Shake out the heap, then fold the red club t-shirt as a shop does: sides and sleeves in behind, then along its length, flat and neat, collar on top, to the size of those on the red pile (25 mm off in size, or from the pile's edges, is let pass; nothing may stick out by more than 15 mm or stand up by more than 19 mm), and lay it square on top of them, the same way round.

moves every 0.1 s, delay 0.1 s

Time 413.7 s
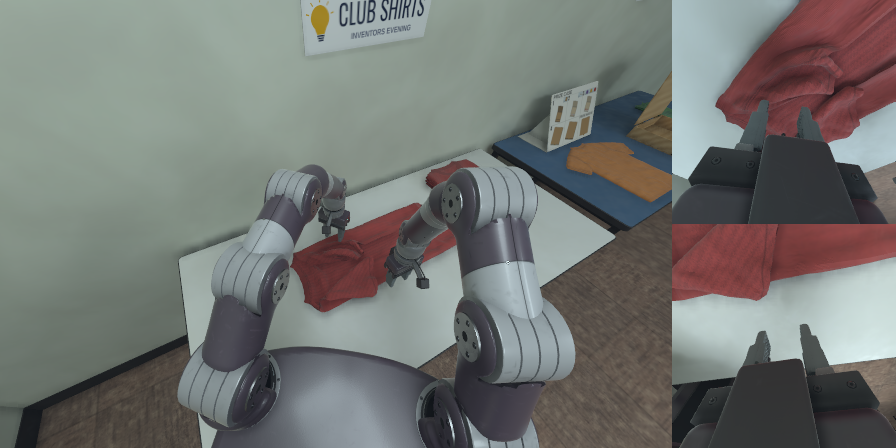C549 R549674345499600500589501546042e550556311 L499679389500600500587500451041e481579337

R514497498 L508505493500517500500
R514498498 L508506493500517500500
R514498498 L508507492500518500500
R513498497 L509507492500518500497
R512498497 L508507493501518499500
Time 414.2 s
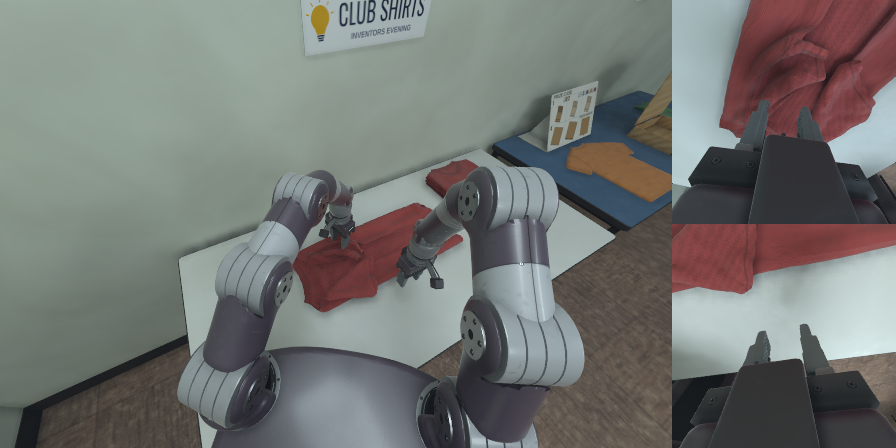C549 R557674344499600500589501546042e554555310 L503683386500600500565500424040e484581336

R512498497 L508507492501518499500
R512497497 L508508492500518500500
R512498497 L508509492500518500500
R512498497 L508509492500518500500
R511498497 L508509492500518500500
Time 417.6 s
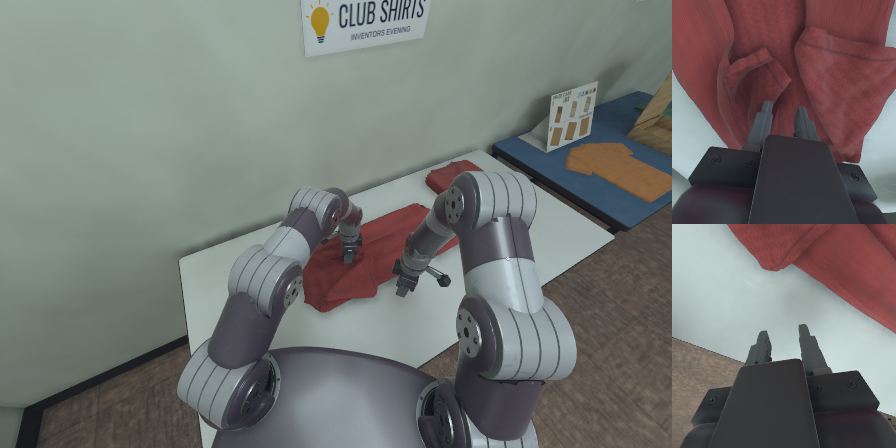C549 R551682341500600500532500595036e550560314 L510698380500600500508500400032e490589337

R486508500501483501500 L498502500
R486508501501482501500 L498503500500501500497
R487509501500482500500 L498503500
R487509501500482500497 L498503499
R486509501500483500500 L499503499
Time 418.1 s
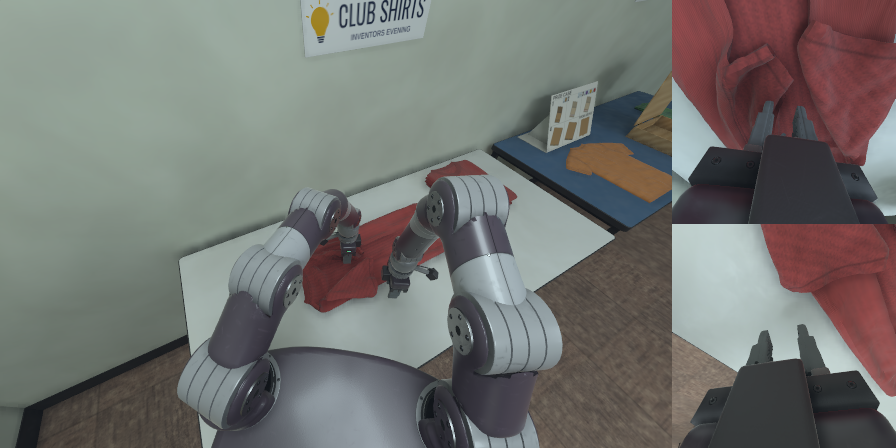C549 R544687342500600500499500600033e545564317 L509699381500600500507500400029e489591338

R486510501500483500500 L499504500
R486511502501482500500 L498504500
R487512502501482500500 L498503500500501500500
R488511503500485500500 L498503499
R489510503500487500497 L499503499
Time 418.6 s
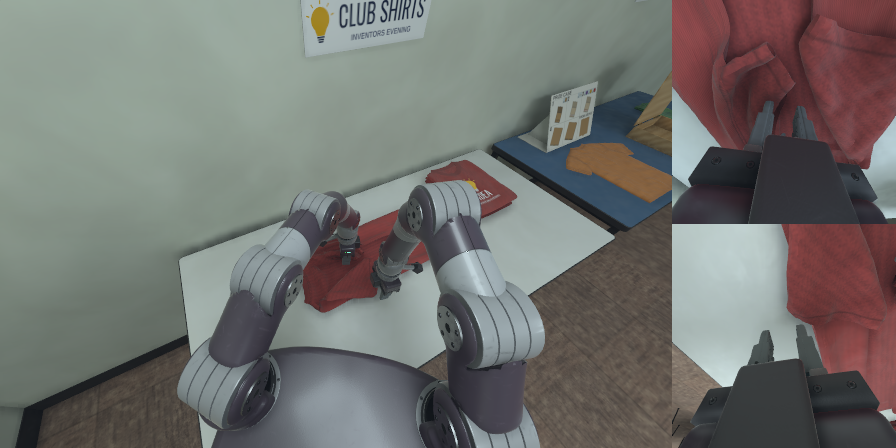C549 R537694344500600500466500594033e540571320 L508702381500600500506500400029e489593338

R491509502501489501500 L499503499
R493507501500491501500
R496504501500495500500 L500500499
hold
hold
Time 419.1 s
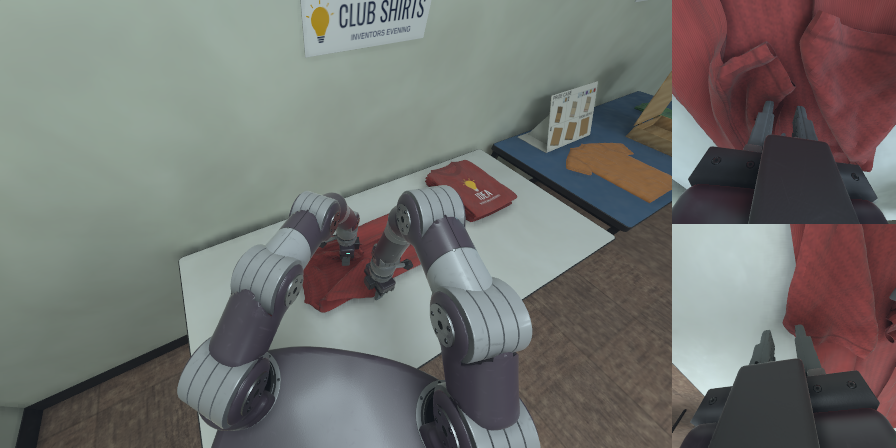C549 R534697345500600500454500589030e538574322 L508703381500600500507500400029e489594338

hold
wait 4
L499502500
L499504500
L500505499
L500505499
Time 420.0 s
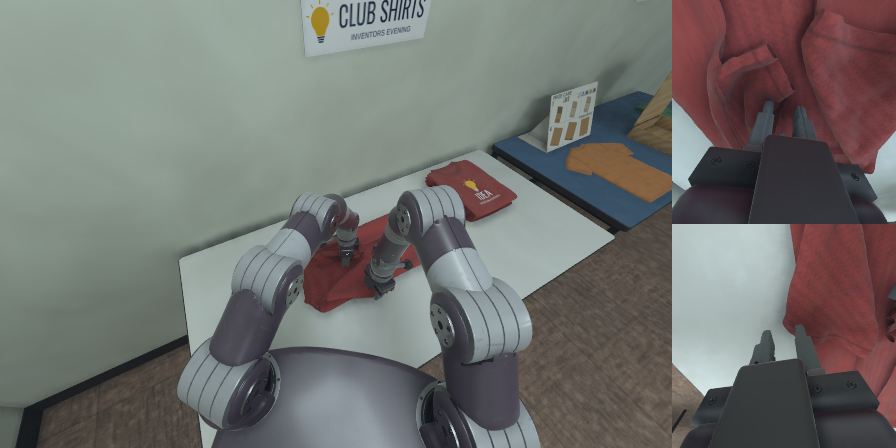C549 R534697345500600500454500589030e538574322 L508705381500600500507500400029e489595339

L500504499
L500504499
hold
L500499499
hold
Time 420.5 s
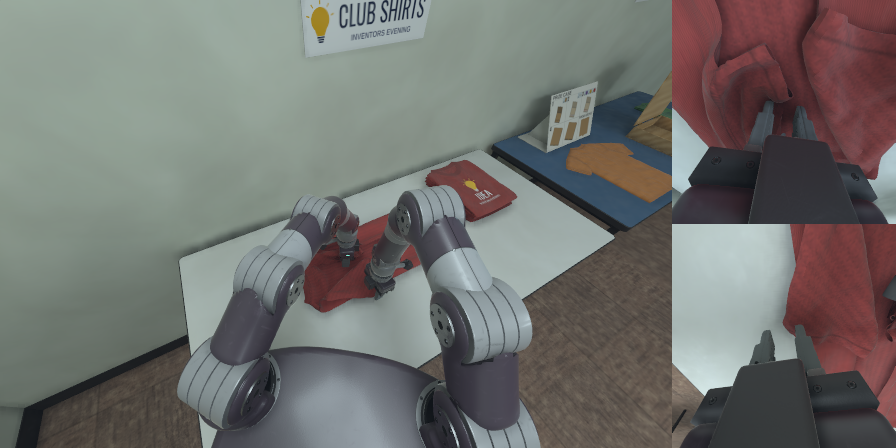C549 R534697345500600500454500589030e538574322 L508706381500600500507500400029e489596339

hold
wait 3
L499500499500500500494
hold
L500500500500500500494
L500499501
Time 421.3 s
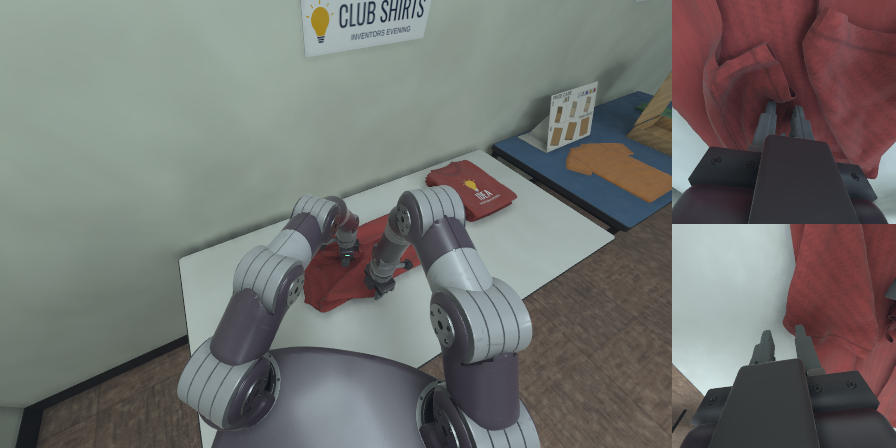C549 R534697345500600500454500589030e538574322 L508706381500600500507500400017e489596339

L499499501500500500494
L499500502
L500500502500500500496
hold
L500500501500500500495
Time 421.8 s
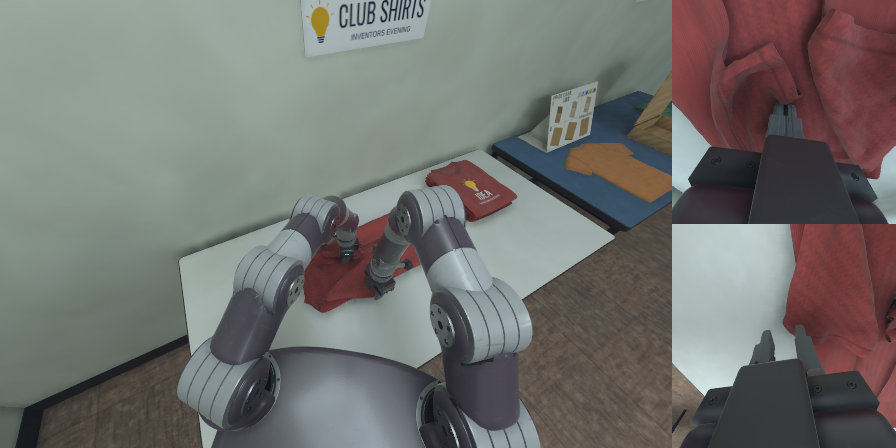C549 R534697345500600500454500589030e538574322 L508706383500600500507500400004e489597339

L500500502
L500500502
hold
hold
hold
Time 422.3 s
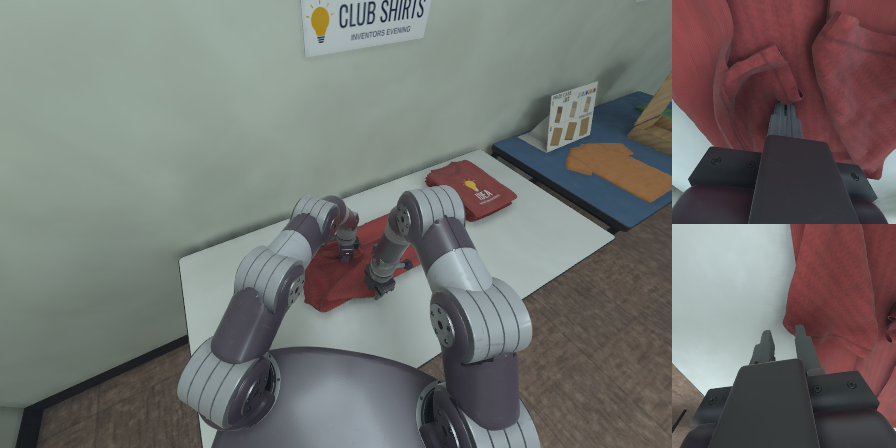C549 R534697345500600500454500589030e538574322 L508706384500600500507500400002e489598340

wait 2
R500506501
R499512502
R499514502
R499514502500500500497
R500514503
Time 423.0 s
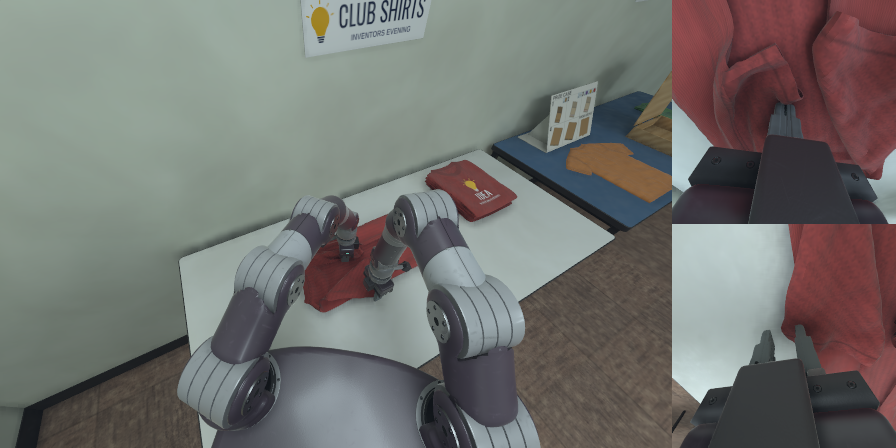C549 R534703346500600500454500589027e537580324 L508706384500600500507500400002e489598340

R500513502
R500507501
hold
hold
R499500499
hold
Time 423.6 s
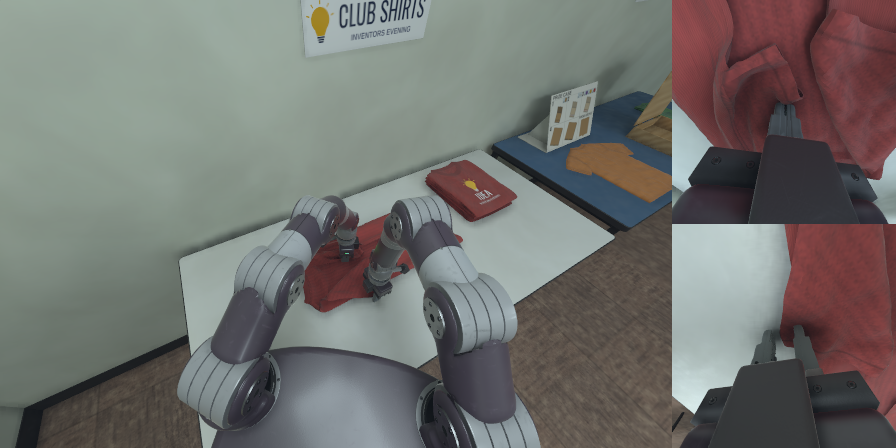C549 R533707347500600500454500589027e537583326 L508706384500600500507500400002e489598340

R500500499
hold
R500500499500500500494
hold
hold
R500500499
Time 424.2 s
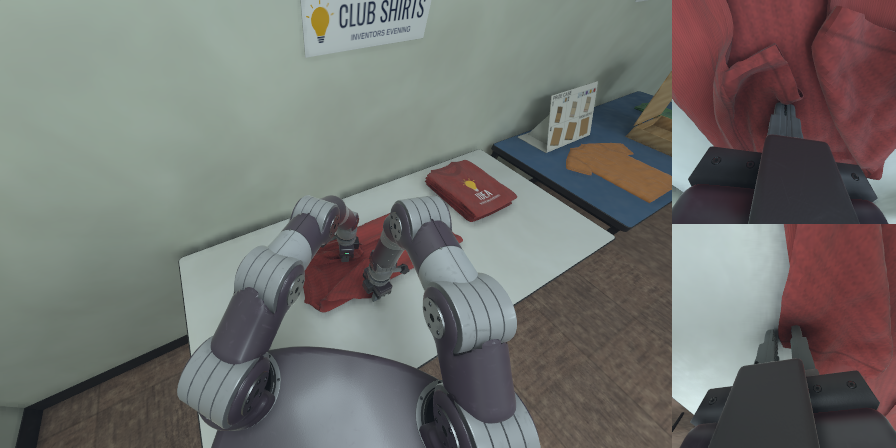C549 R534707347499600500454500589021e537583326 L508706384500600500507500400002e489598340

R500501499500500500493
hold
hold
hold
hold
R500501499
hold
hold
hold
hold
hold
hold
hold
R500501499
hold
hold
hold
hold
hold
hold
hold
R500500499
hold
R500501499
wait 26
R500501499500500500493
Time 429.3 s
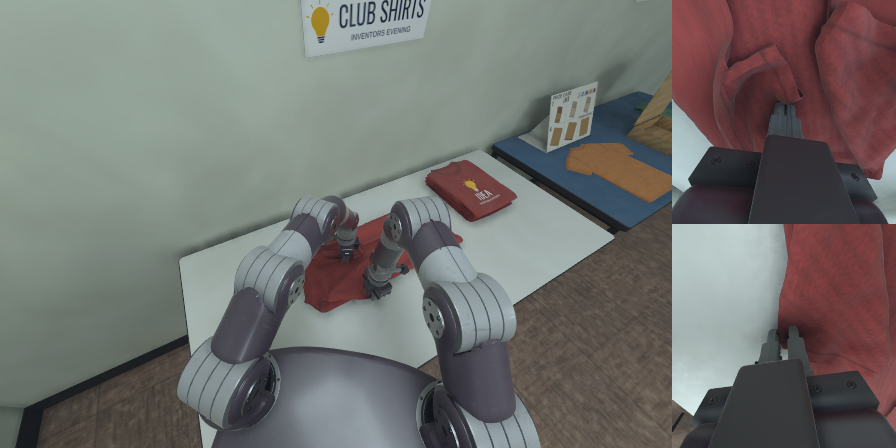C549 R534708347499600500454500589014e537584326 L508706384500600500507500400002e489598340

hold
R500501499500500500503
hold
R500500499500500500495
hold
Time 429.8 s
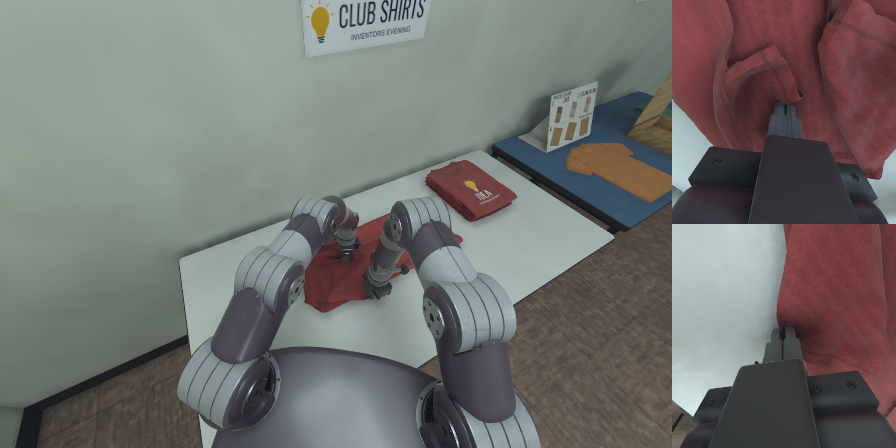C549 R533708347499600500454499589006e537584326 L508706384500600500507500400002e489598340

R500501499
hold
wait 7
R501496495 L499495497
R503491491 L499491495
R503488490 L500488495
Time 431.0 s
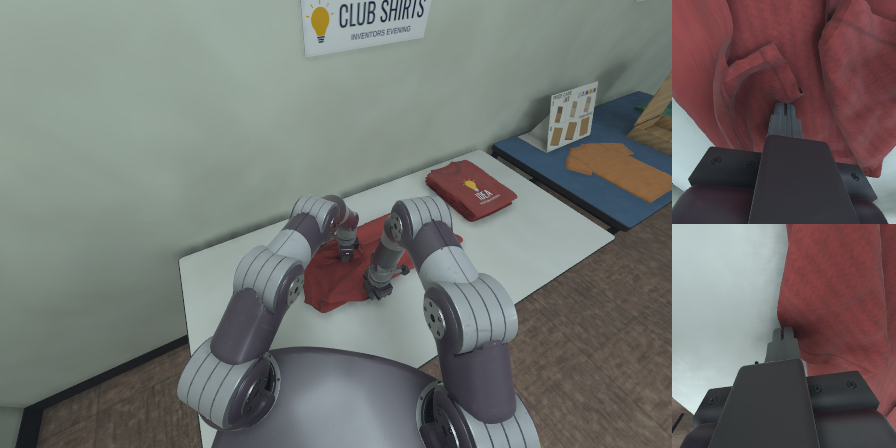C549 R534706345499600500454499589002e537582325 L508705382500600500507500400002e489596339

R502488490 L500488495
R502488490 L500488495
R503489491 L499489495
R502493494
L500498498
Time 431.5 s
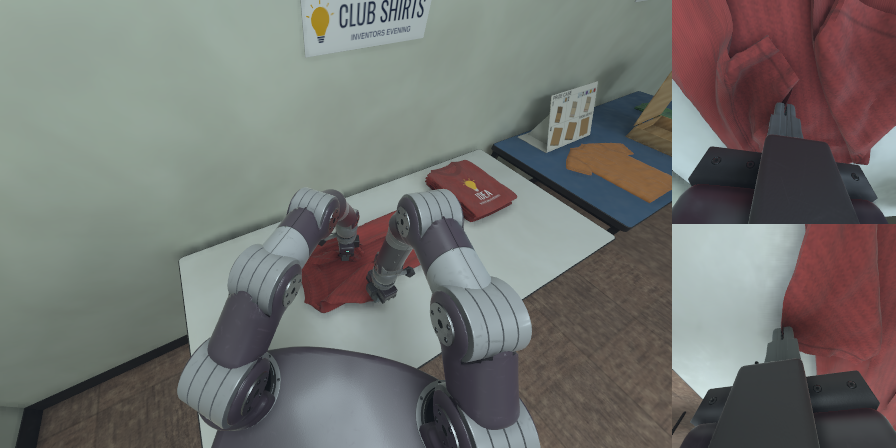C549 R535701341499600500454499589002e538576322 L507699381500600500506500400002e489590338

L500499499
hold
hold
R500498496 L499498495500504500500
R501496493500500499500 L498497491500507500500
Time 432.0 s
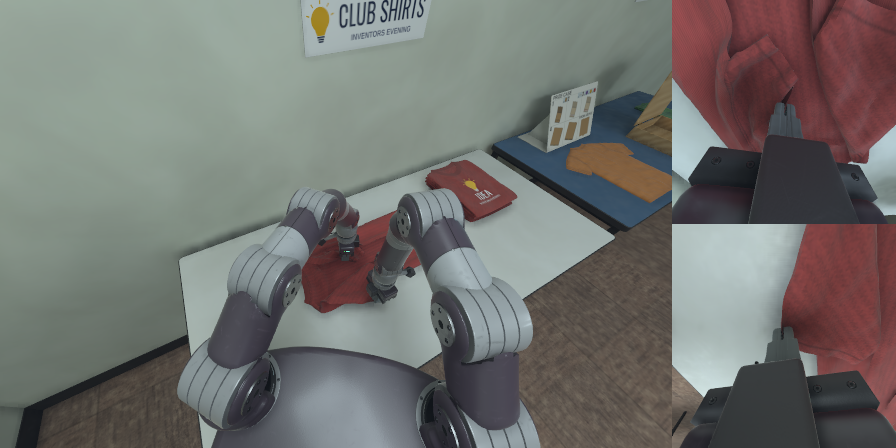C549 R535701340499600500454499589002e538576322 L507699380500600500504500400002e489590337

R502496490 L498497488500509500500
R502496489 L497498485500512500500
R502497488 L496498483500514500500
R502497487 L496499482500515500500
R502498486 L496502482499515500500
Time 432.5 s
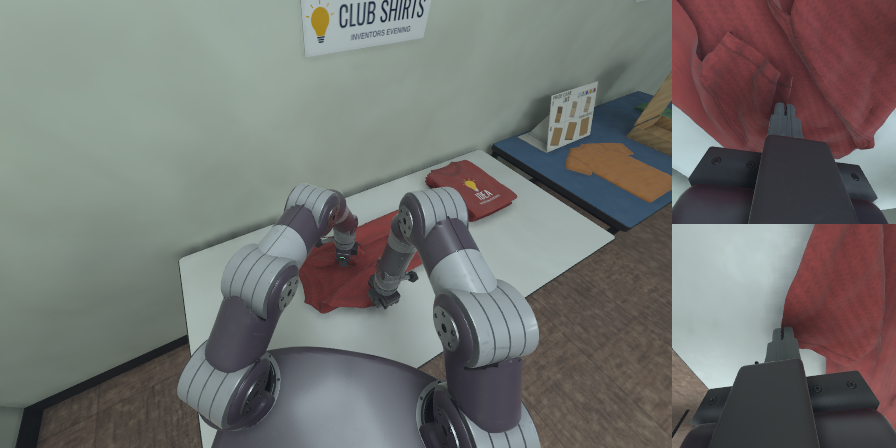C549 R536699335500600500454500589002e538573320 L506699372500600500481500402002e489585335

R502499487 L496504482499515500500
R502500489 L497505484500514500500
R501501491 L497505486500513500500
R501501492 L497506488500511500500
R500500494e500501496 L498504492500508500500e500502501
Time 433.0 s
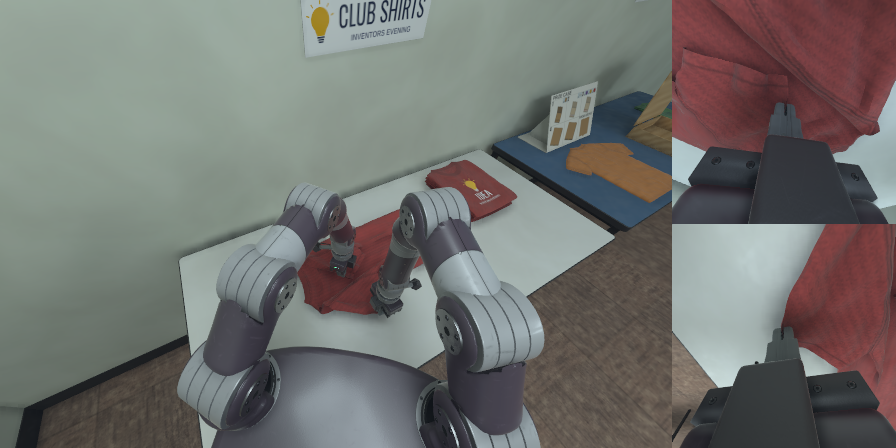C549 R537699329500600500454500589002e538573319 L504702364500600500457500410002e489584333

R500500497e500501495 L498502495500504500500e501501502
Re500500499 Le500500500
R500499499
hold
hold
hold
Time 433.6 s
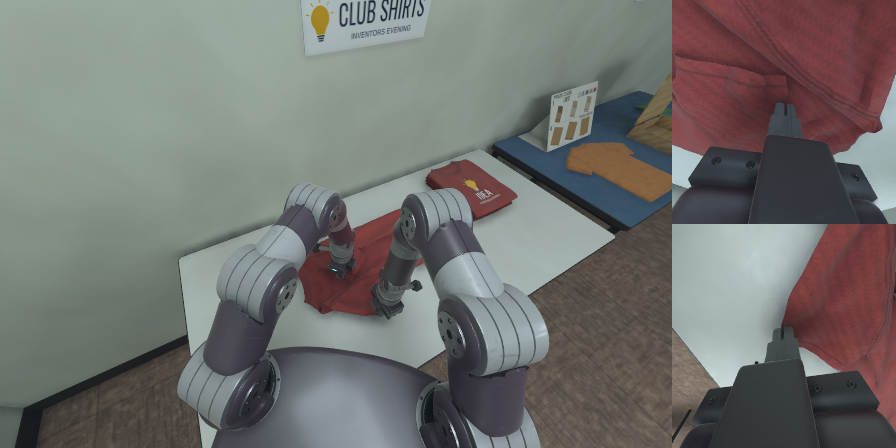C549 R537699329500600500454500589002e538572318 L504702363500600500454500411002e489583333

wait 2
L499503498
L498506496500501500510
L497507495500501500507
L497506495501500500517
L497498497501500500500
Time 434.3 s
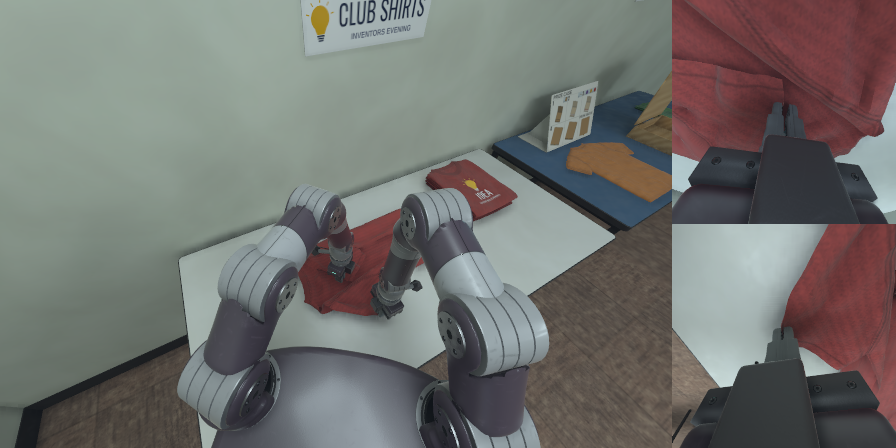C549 R537699329500600500454500589002e538572318 L503705362500600500453500412013e489585333

L498490498500501500513
L498486498500502500500
L498486497500502500500
L499488498
L499491498500501500500
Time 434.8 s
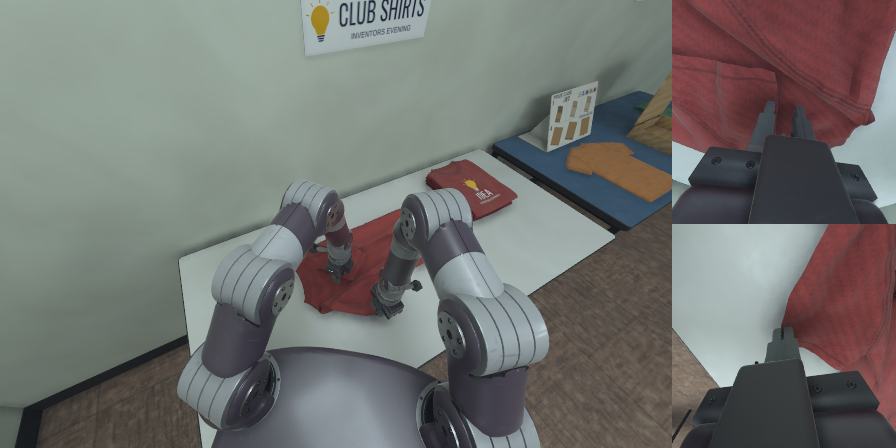C549 R537699329500600500454500589002e539572318 L502699361500600500451500413026e488579332

L499494499
hold
hold
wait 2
R498495501 L494494500500501500503
R496490504 L488488501500503500505
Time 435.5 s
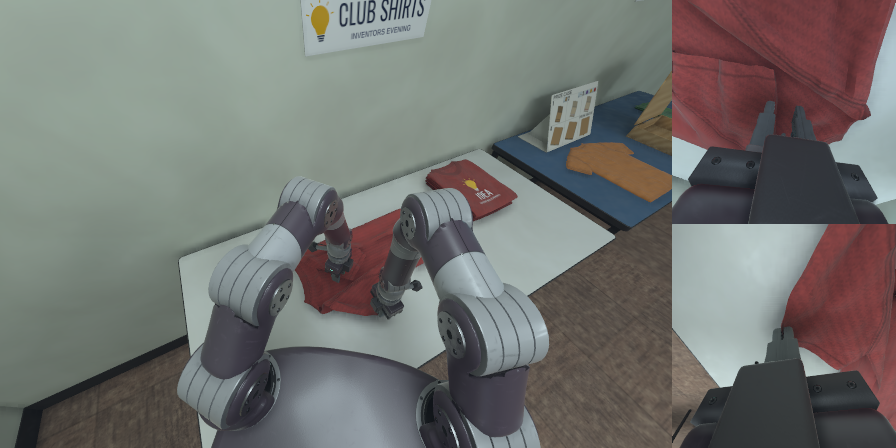C549 R537699329500600500454500589002e538572318 L501697361500600500450500413026e487577331

R493486506 L483484501500504500500
R491484507 L479481502500504500503
R489483510 L474480502499505500500
R487482514500499500500 L470479502499506500503
R485483517 L468480502500506500500
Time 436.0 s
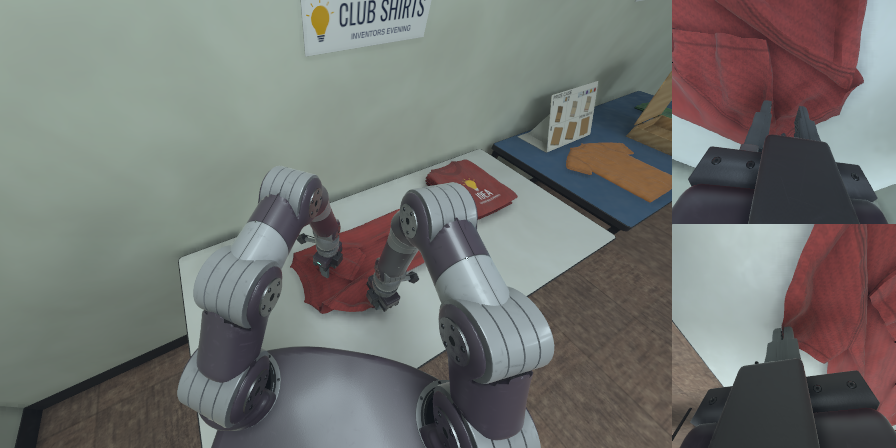C549 R533691334500600500454500589002e536565315 L490688362501600500443500418037e477569330

R484485518500499500500 L467481502500506501503
R483486519500498500500 L466483502500507501500
R482486520501498500500 L465485502500507501500
R481487522501497501500 L465486501500507500500
R480488525501496501500 L464486501500507500504
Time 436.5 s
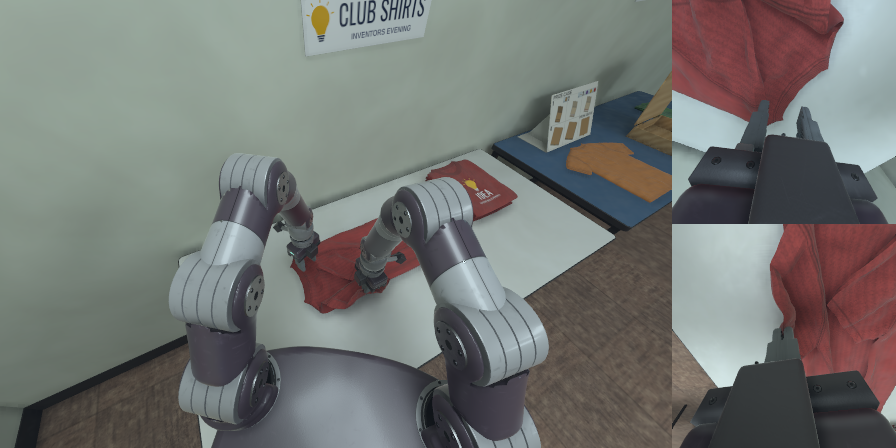C549 R524683345501600501451500587002e532563314 L471679363501600500433500425040e465561327

R478491527502496501500 L465489500500507501500
R478494528503496501500 L467491499500506501500
R478499529503495501500 L471493499500505501500
R478503529504495502500 L475495497500504501500
R479509529505496502500 L479497496500503501500
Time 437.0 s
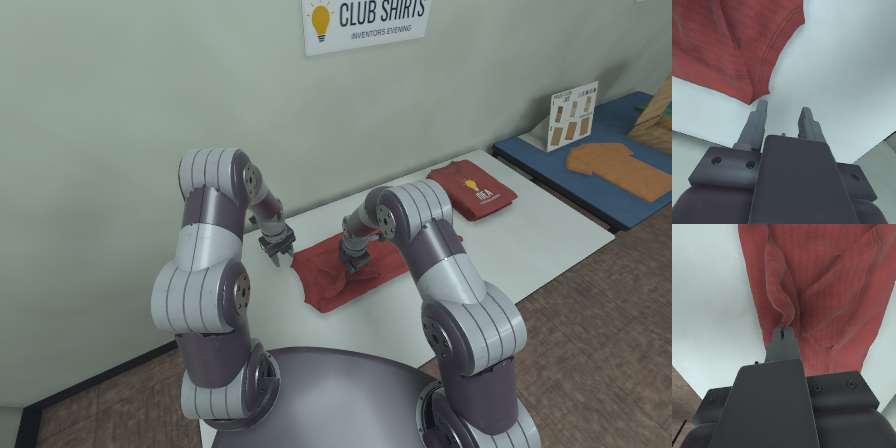C549 R512680361499600504444496583002e527569318 L453674363501600500425500434044e455558325

R479513528505496502500 L482497496500502500500
R480516528505496502500 L485497497500502500500
R482517528506497502500 L488498497
R483519527506499503500 L493499497500501501500
R484520525505499503500 L496499497
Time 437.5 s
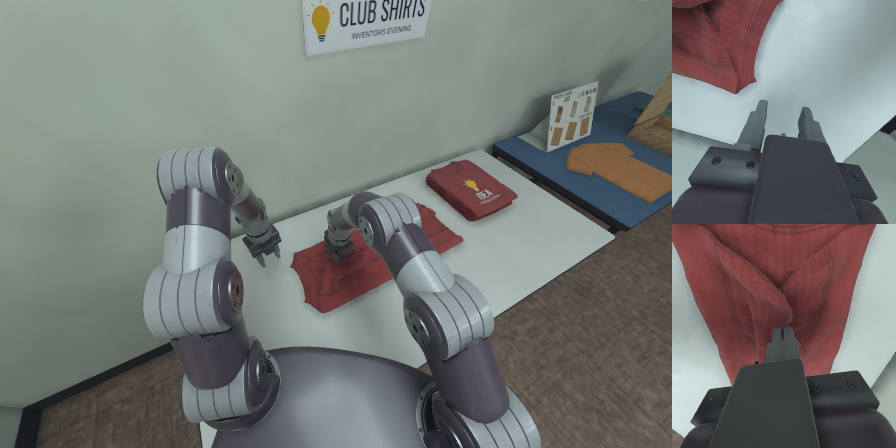C549 R501688377496599512439488579002e522584324 L445673362501600500423500436044e450558323

R486520522505499502500 L498498497
R488519518504500502500
R492516514504501502500 L500499499
R495514510503500502500
R498508506 L500499499
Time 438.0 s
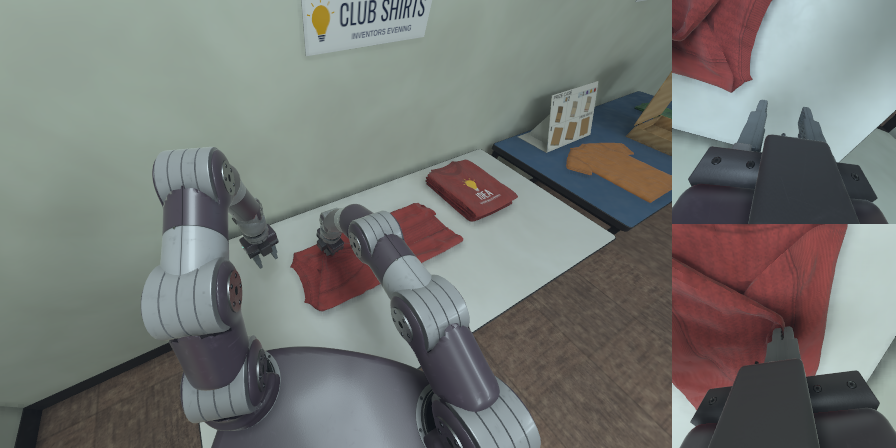C549 R494699387493598518440481578002e519599327 L443673361500600500423500437044e450557323

hold
hold
hold
hold
L501499499
L502499499
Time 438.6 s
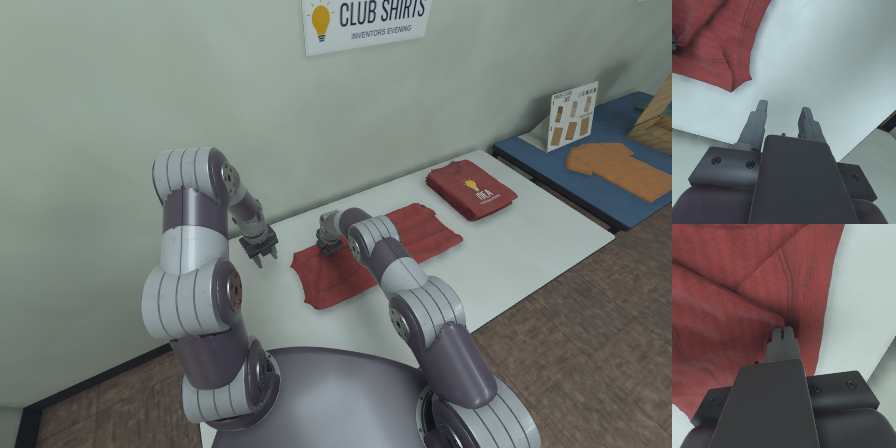C549 R493700388492598519440480577002e519600328 L443673361500600500423500437044e450557323

R502499499
L502499498
hold
L501499499
hold
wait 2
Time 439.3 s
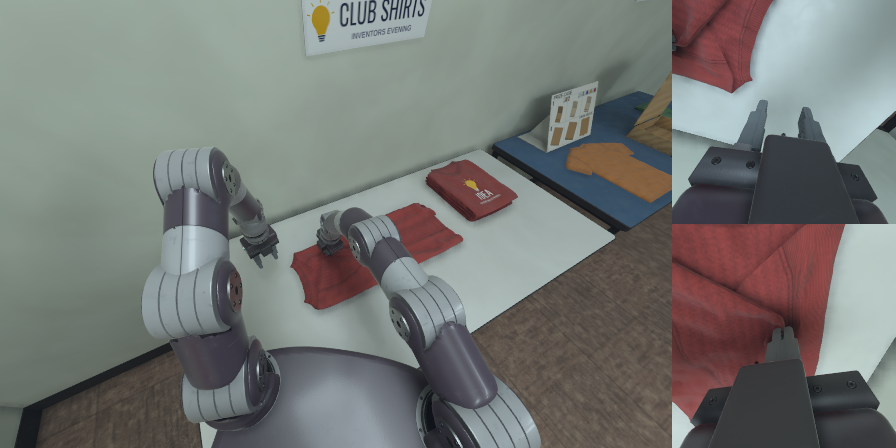C549 R494700388492598519440480577002e519600328 L444673361500600500423500437044e450557323

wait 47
R500503499
R499506500501501500511
R498506502
R498504503501500500513
R498497503
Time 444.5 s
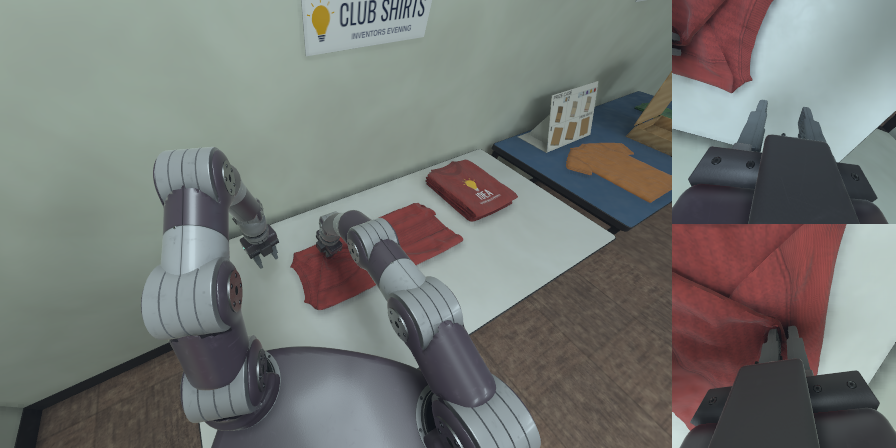C549 R493703389492598519440480578026e519603328 L444673361500600500423500437044e450557323

R498489504500500501500
R498486504
R499486502
R500488501
R500491501500500500503
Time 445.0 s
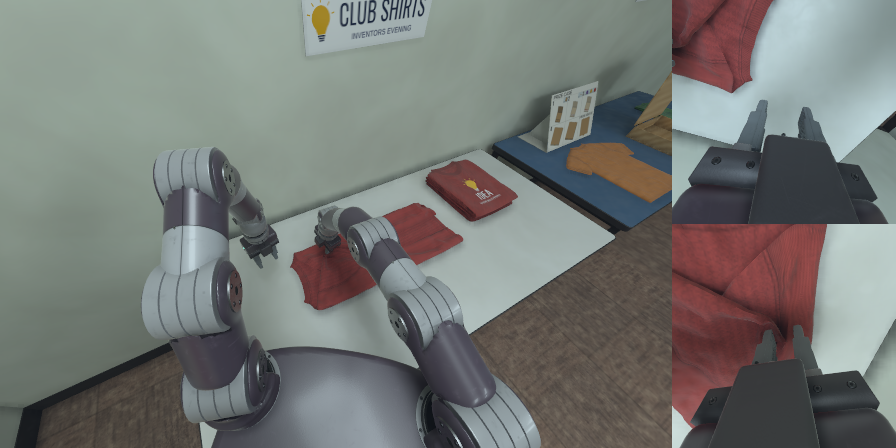C549 R492697391492598519440479577026e519601328 L444673361500600500423500437044e450557323

hold
hold
hold
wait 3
R504493496499504500500
R507486492498508500503 L501499500
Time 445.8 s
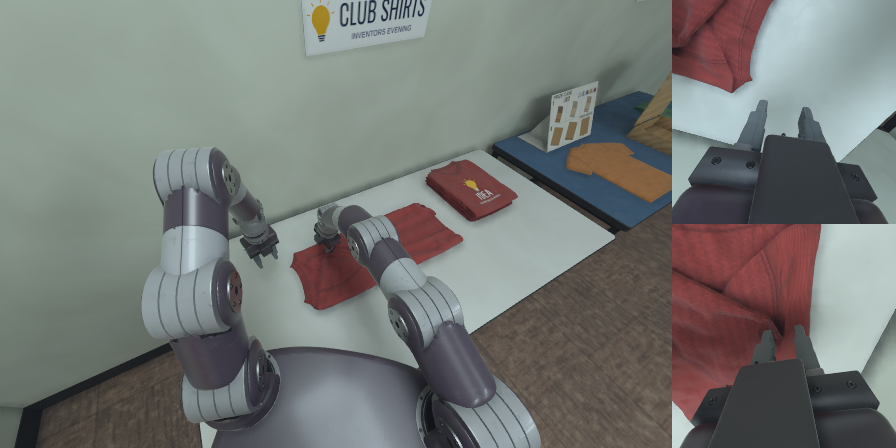C549 R492696392492598519441480578029e519599328 L444673361500600500423500437044e450557323

R509482490497510500500 L502499500
R510481488495512501500 L502500500
R511481486495515501500 L503500501500501500500
R511481484495517501503 L504500503501502500503
R510483483495518500500 L504500503
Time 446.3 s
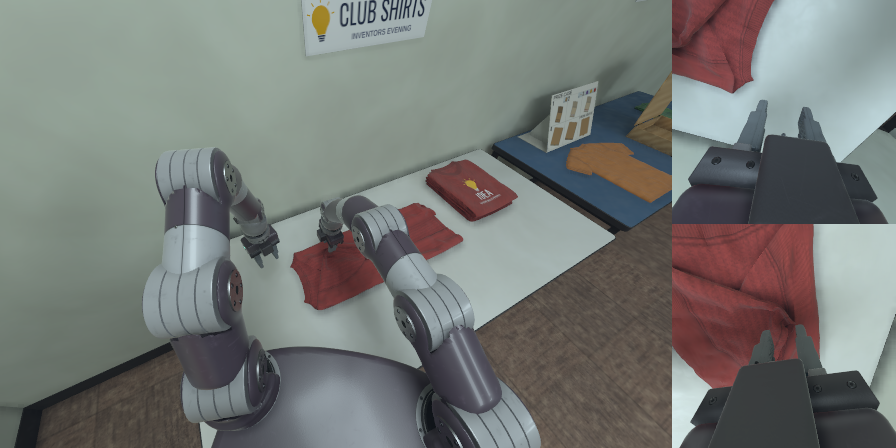C549 R497687386494599514461485591035e521587325 L444673362500600500422500438044e451558324

R509486482495518500500 L504501503500501500500
R508490482495517500500 L505501503500501500500
R508492481496518500504 L506501504500502500500
R506494480496518500500 L507500504
R504495479496518500500 L508500505500502500500
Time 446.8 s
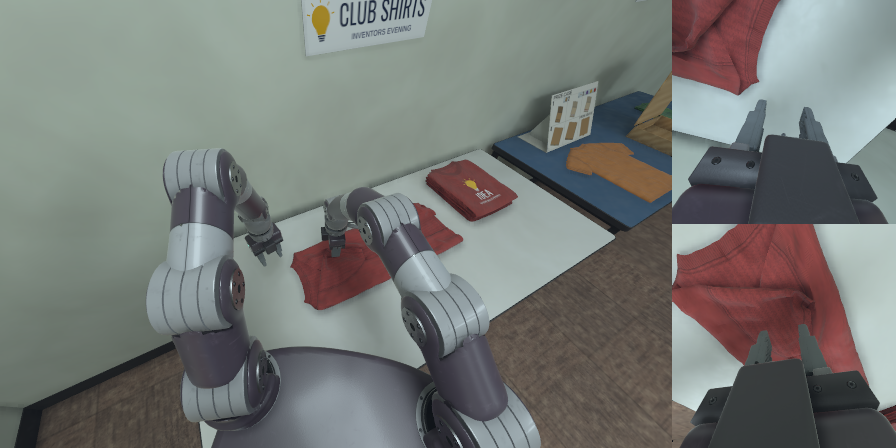C549 R501681376498600508495492600039e523578322 L447674365500600500420500440047e452559325

R502496478497518500500 L509501506501502500500
R500496477497518500503 L510501507501502500500
R498497476497518500500 L511501507500502500500
R497498477497518500500 L511501507500503500500
R496498478497518500500 L512502508
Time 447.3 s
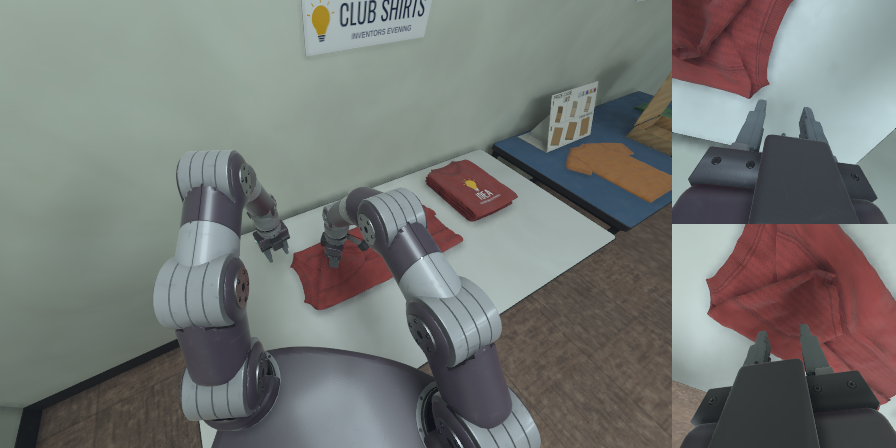C549 R501679364499600503529498596042e521572317 L452675369500600500418500443047e455562328

R495498479498518499503 L513502509501502500500
R495498480499517499500 L513501509500503500500
R494499481499517500500 L513501509500503500503
R494499483499518501500 L513502509501503500500
R493499484499518500503 L514503510501503500500
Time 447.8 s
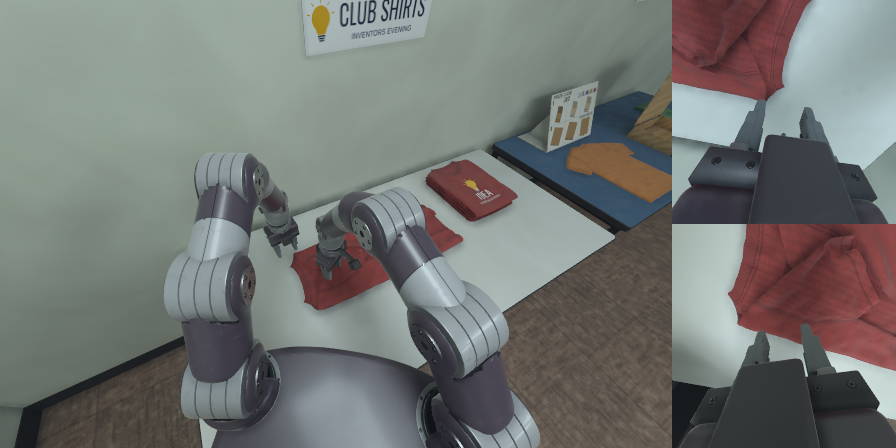C549 R497679354500600500560500580045e519569313 L458677374500600500415500447050e459565331

R492500484500519500500 L515503512500503500500
R492501485500518500500 L515503512500503500500
R492501487500516500500 L515504511
R492501488500514501500 L514503511501502500500
R493501491500512501500 L512502509501503499500
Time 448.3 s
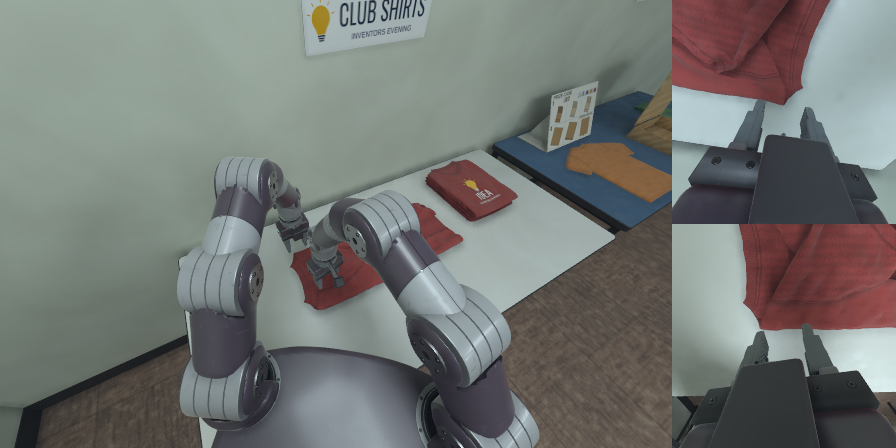C549 R492680346501600500583499556048e515567309 L466679381500600500413499451050e464570335

R493500494500509500503 L510502507
R496500496499505500500 L506500504500501500500
hold
hold
hold
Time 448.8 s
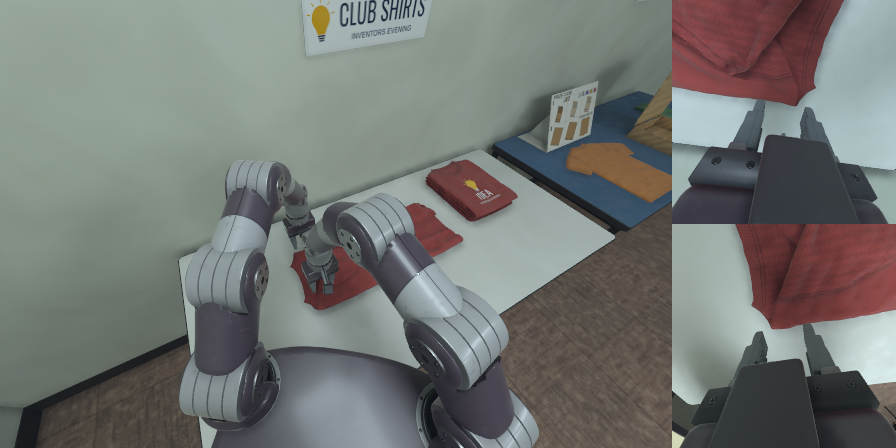C549 R490680344500600499589500546051e514568309 L469680384500600500411500454050e465572336

hold
hold
B501499500
B504494500
B509487500
B514481500
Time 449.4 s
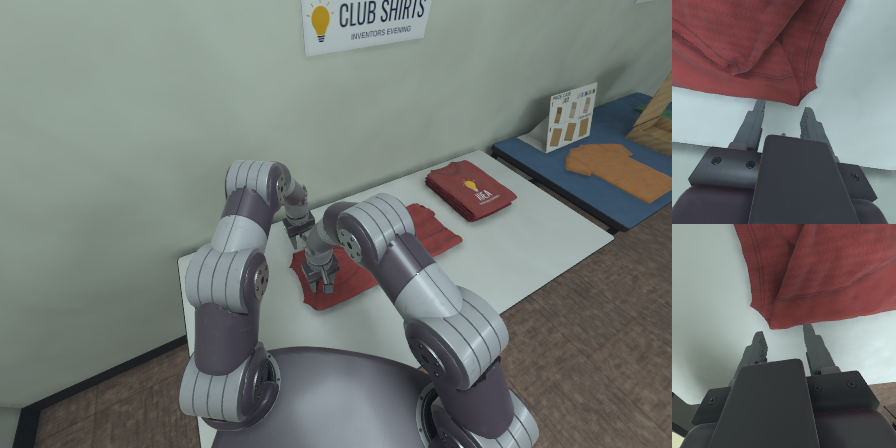C549 R491680345501600499589500546051e516568309 L470680384500600500411500454050e467572337

B518475500
B522469500
B526463500
B530459500
B532455500
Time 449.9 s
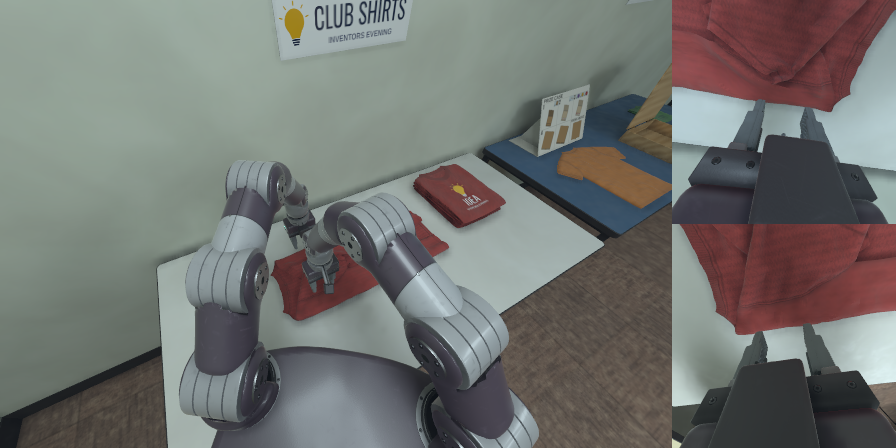C549 R491680345500600499589500546051e515568309 L470680384500600500411500454050e466572337

B535451500
B537448501
L501499499 B538446501
B540444500
B541443500
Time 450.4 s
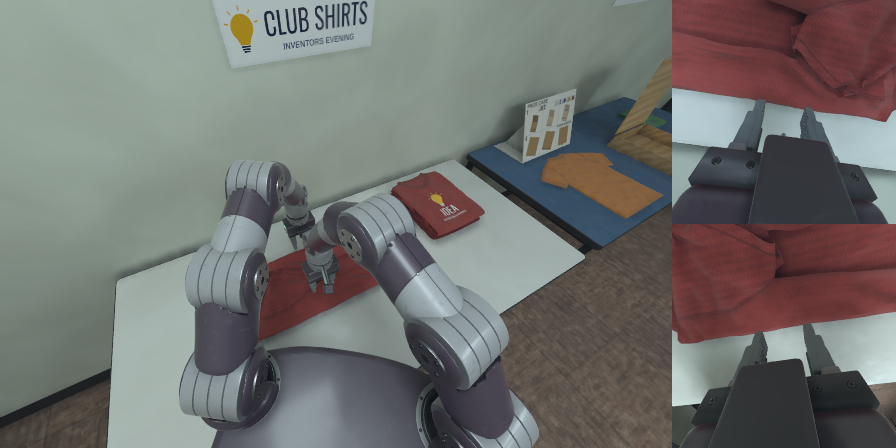C549 R490680344500600499589500546051e514568309 L469680384500600500411500454050e465572337

B541443500
B540444500
B539445500
B537448500
B535451500
